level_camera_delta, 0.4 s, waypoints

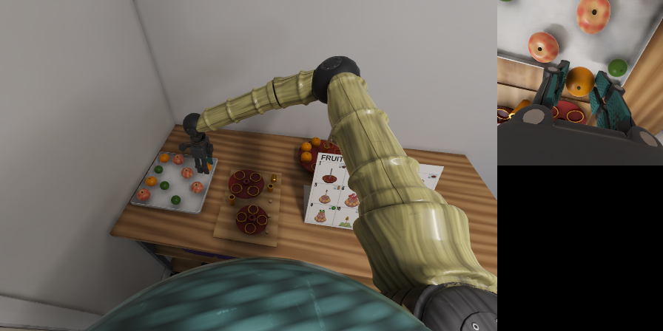R -195 720 610, 0 100 0, 18 0 98, 45. Base. Head -13 50. Camera 813, 0 76 65, 100 0 0

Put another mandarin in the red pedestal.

R640483506499511500496
